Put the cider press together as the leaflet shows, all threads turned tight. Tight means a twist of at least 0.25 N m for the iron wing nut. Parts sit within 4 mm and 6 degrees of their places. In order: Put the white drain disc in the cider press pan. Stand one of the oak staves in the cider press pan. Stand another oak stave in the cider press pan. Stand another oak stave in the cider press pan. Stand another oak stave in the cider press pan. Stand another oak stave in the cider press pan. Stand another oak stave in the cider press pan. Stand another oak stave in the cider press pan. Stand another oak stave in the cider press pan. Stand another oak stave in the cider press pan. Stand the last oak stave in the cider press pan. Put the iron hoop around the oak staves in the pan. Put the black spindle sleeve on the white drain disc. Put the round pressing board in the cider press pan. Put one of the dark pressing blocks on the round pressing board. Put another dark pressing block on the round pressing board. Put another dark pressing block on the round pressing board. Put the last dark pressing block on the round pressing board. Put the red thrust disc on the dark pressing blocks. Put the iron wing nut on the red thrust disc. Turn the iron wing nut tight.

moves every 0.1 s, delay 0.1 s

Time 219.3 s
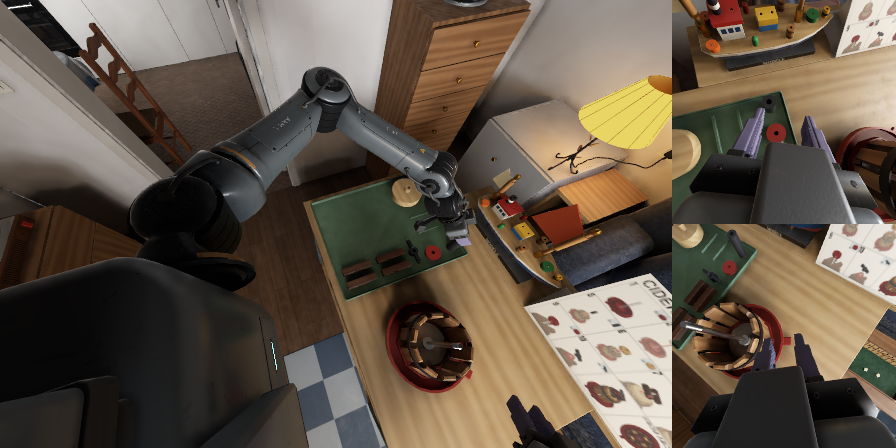C565 R598649219525579556591500459030e558571112 L600662324564577501500500400054e493579356

L519529512500490496500
L512526504
L507514500
hold
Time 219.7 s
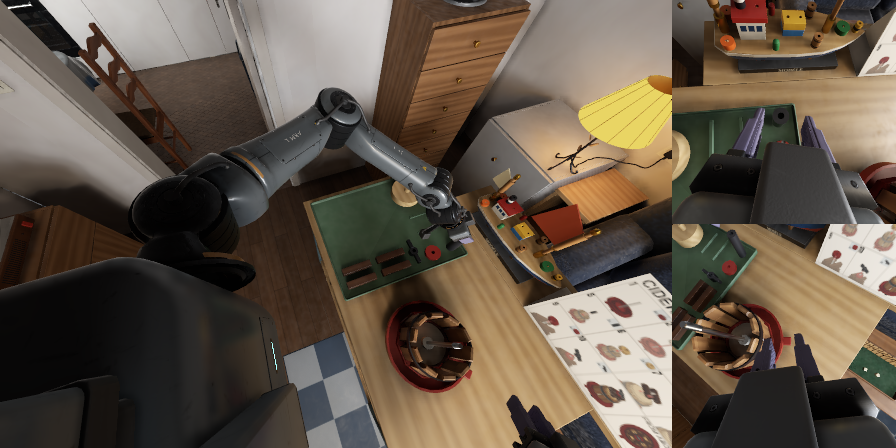C565 R598649219525579556591500459030e558571112 L606672328566575506510500400054e498586353

L500500499500500499500
hold
hold
L504511500
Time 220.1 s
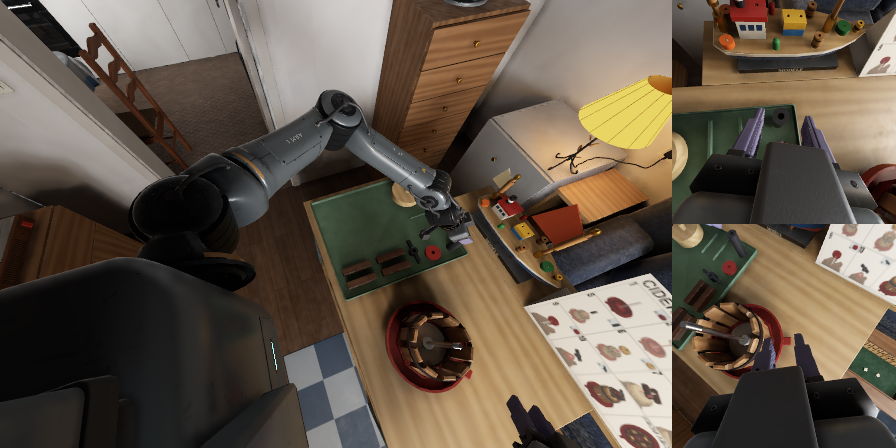C565 R598649219525579556591500459030e558571112 L606672327567574506510500400054e497586353

L508523501
L509529500e513513487
L510529501
L510526501
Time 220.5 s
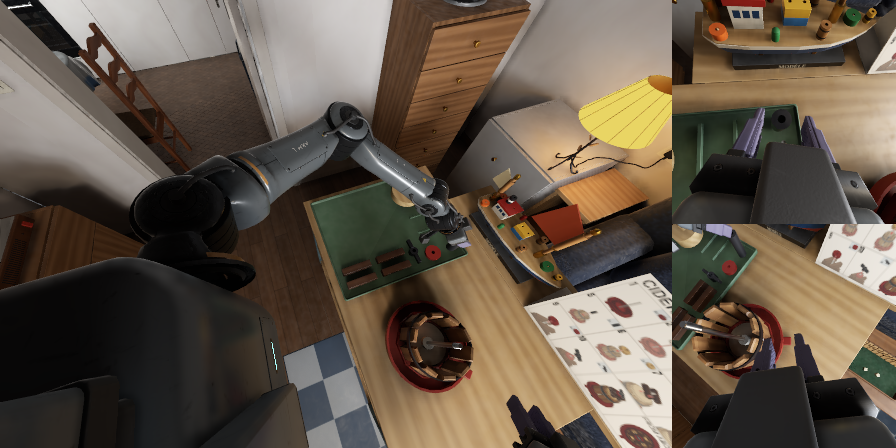C565 R598649219525579556591500459030e558571112 L609681328567574506510500400054e501590349

L507523500500500501460
L504513500500500501460
L501504500500500500460
L500500501501500500460
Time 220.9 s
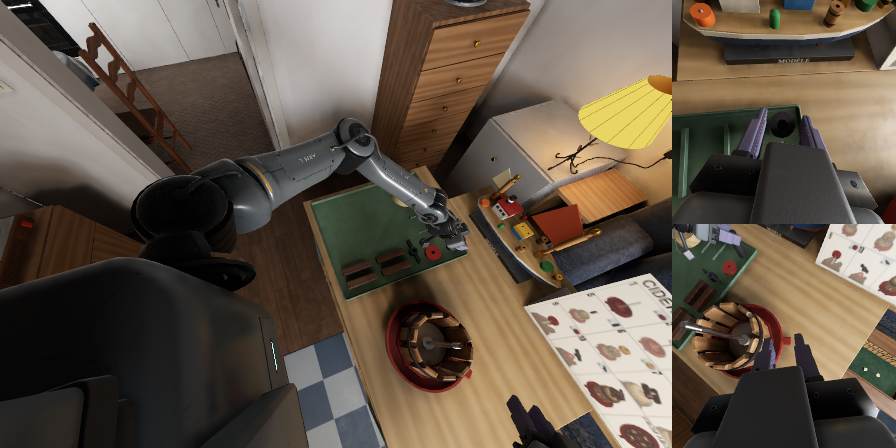C565 R598649219525579556591500459030e558571112 L612689328566575506510500400033e505596344

L500500500500500500467
hold
L500498499
L500488499
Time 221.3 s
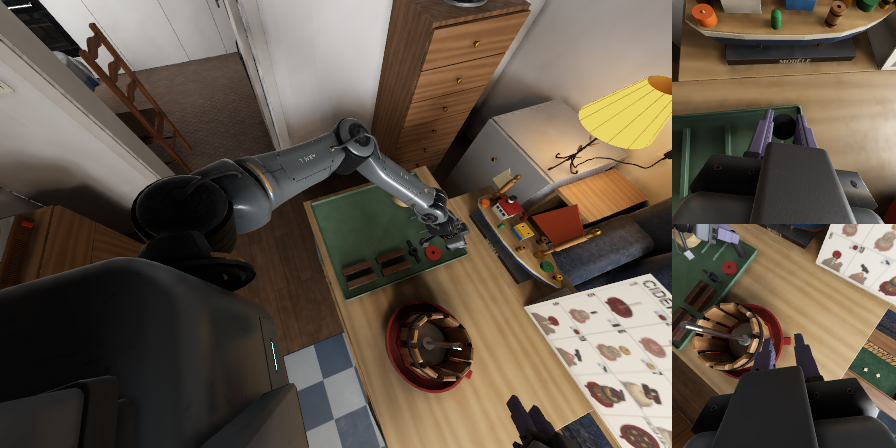C565 R598649219525579556591500459030e558571112 L612689328566575506509500400031e505596344

L500473499
L498459494500501500500e494476513
L494451486500503500500e492471515
R500500500 L488452476500505500500e491473514
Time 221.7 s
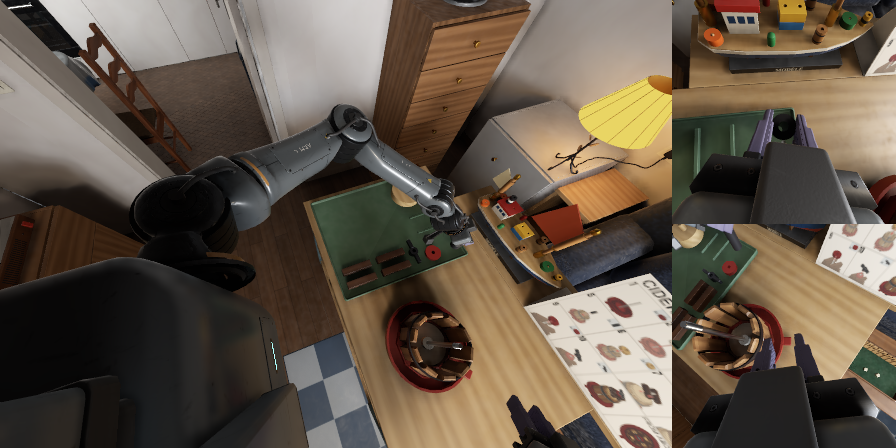C565 R598649219525579556591500459030e558571112 L610674325566575505507500400031e502587349

L483457467500506500500
L481461461500508500500
L480462459500508500500
L480463458500508500500e498483504
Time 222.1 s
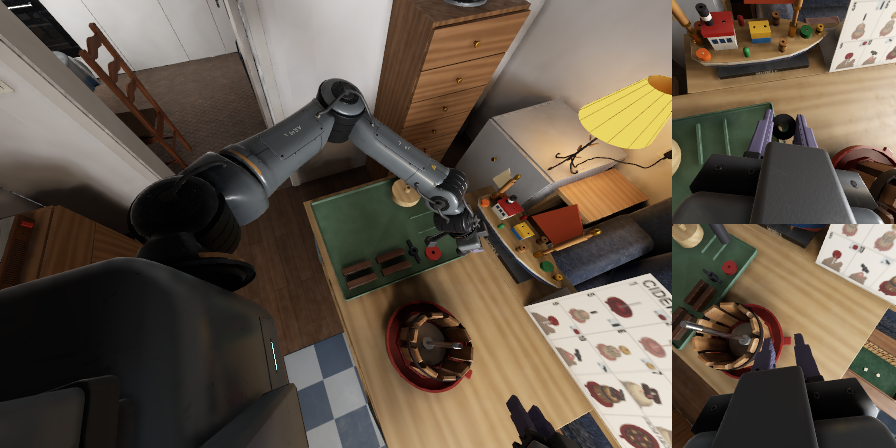C565 R598649219525579556591500459030e558571112 L602656309567575498497500400031e499579353

L480464457500509500500e501481502
L480464458500509500500e503481499
L480463458500508500500e506482497
L480463457500508500500e508482494
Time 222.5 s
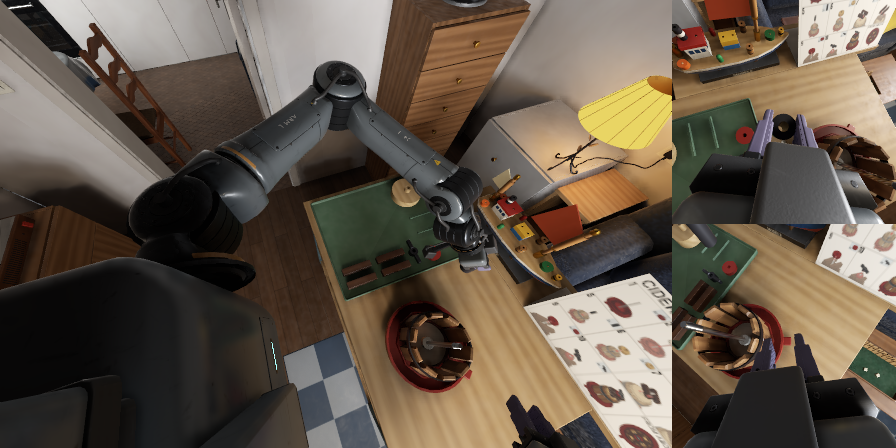C565 R598649219525579556591500459030e558571112 L594640291566575490484501401031e500571353

L479464457499508500500e508480493
L479467456499508500500
L477472454500508500500
L477478451500507500500
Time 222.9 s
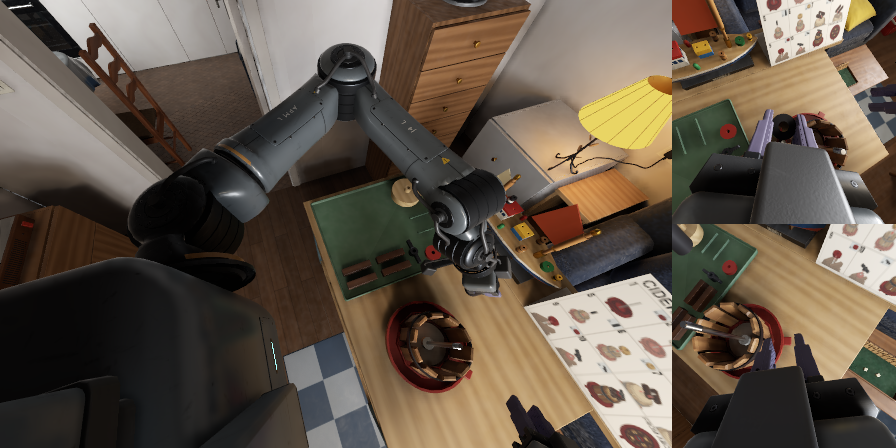C565 R598649219525579556591500459030e558571112 L584626271564574482473500404031e505563349

L476486450500506500500e524486476
L476494451500505500500e525488473
L478500455500504500500e525493471
L484505467500503500500e519499477
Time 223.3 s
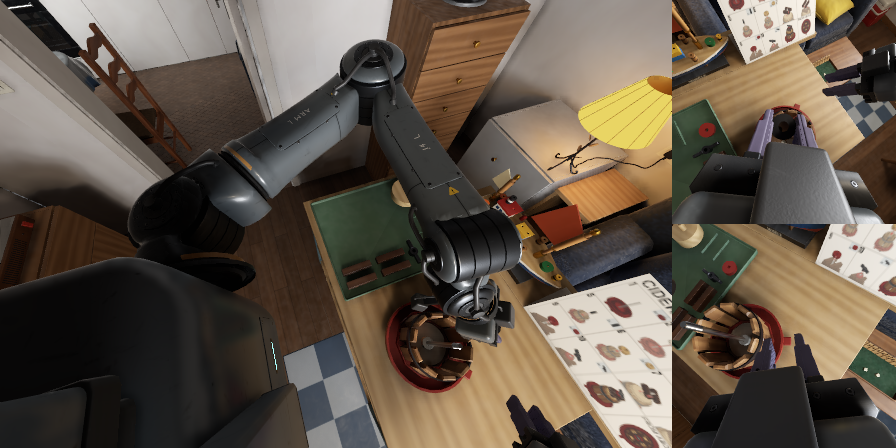C565 R598649219525579556591500459030e558571112 L575623250563574477465500406031e516558338

L490508480e511501486
L495507492
L499504498
hold
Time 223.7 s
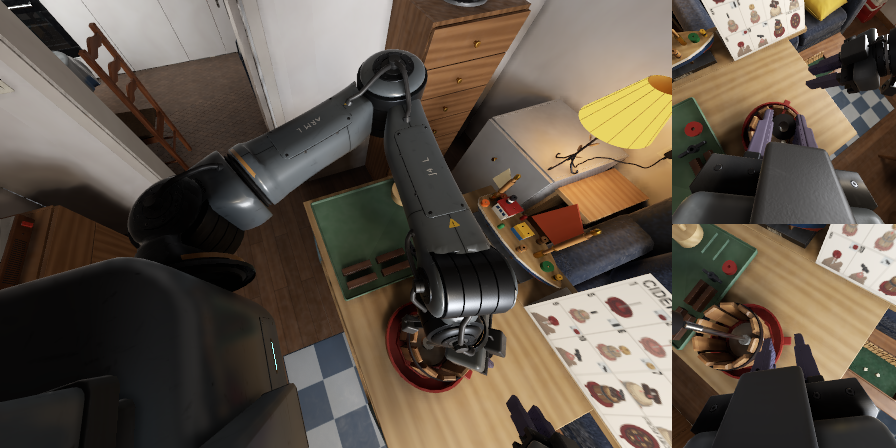C565 R598649219525579556591500459030e558571112 L572625245562574476464500407031e519559333

hold
L500500500
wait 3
L501503500
L502507500
L501509500
